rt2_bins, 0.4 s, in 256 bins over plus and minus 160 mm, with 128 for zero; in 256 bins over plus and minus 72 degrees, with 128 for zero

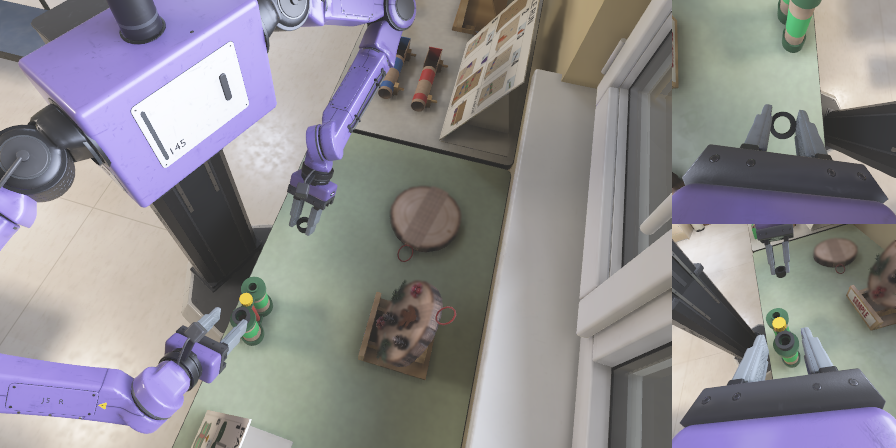R 336 -193 190, -25 78 -57, 95 31 0, 48. L 254 81 107, 11 -53 -84, -98 -20 0, 34. Base. Camera 681 -236 1041, -35 34 -87, 73 68 -2

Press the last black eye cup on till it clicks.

0 128 128 128 128 128 128 126 141 60 153 128 128 133 255 128 128 128
